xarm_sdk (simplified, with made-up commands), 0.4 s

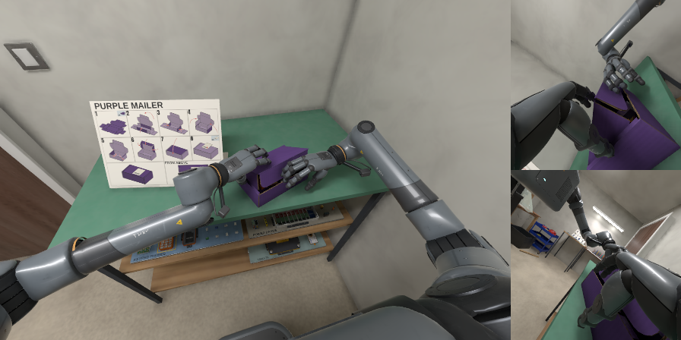R 475 -260 73, -5 58 -82, -5 81 58, 85, tips 17 -4 124, 28 98 125, 6 97 125, -17 97 121. L 536 -128 113, 47 -44 -77, -20 79 -58, 86, tips 17 4 124, 28 -98 125, 6 -98 124, -17 -98 121. Base. Head -15 45. Camera 128 -21 537, 68 -18 -71, -26 -97 0
right.set_servo_cartesian([475.2, -260.3, 72.5, 144.7, -0.6, -176.2])
right.set_gripper_position(755)
right.move_thumb(16.7, -4.3, 123.8)
right.move_index(28.2, 97.6, 124.8)
right.move_middle(5.6, 97.2, 124.8)
right.move_ring(-17.1, 97.2, 120.6)
left.set_servo_cartesian([535.5, -127.8, 112.8, -142.9, 16.2, -153.6])
left.set_gripper_position(759)
left.move_thumb(17.1, 4.2, 123.7)
left.move_index(28.3, -97.9, 124.6)
left.move_middle(5.6, -98.1, 124.4)
left.move_ring(-17.2, -97.8, 121.0)
base.move(0.0, 0.0, 0.0)
head.move(-15.0, 45.0)

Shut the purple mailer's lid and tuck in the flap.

right.set_servo_cartesian([470.1, -263.0, 65.2, 144.9, -0.8, -176.4])
right.set_gripper_position(752)
right.move_thumb(16.4, -3.7, 123.7)
right.move_index(28.0, 96.7, 124.9)
right.move_middle(5.6, 97.3, 124.8)
right.move_ring(-17.3, 96.4, 120.7)
left.set_servo_cartesian([534.0, -133.6, 104.5, -154.9, 19.3, -161.6])
left.set_gripper_position(754)
left.move_thumb(17.6, 4.3, 123.6)
left.move_index(28.2, -97.9, 124.7)
left.move_ring(-17.0, -97.0, 120.4)
head.move(-14.9, 45.0)
